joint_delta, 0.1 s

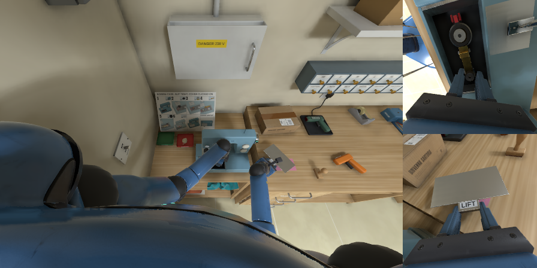R joints -5 -8 93 -44 -56 -116, 506 -302 922, 56 -52 -65, -68 -73 0, 44. L joints -30 15 70 0 -85 -68, 461 -4 864, 0 0 -100, 99 -14 0, 27. Torso joints 832. Base. Head 15 57. Camera 98 17 1744, 52 14 -84, 25 -97 0

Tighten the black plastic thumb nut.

R499499500498500502490 L500500500500500501507 B500500500 E500500
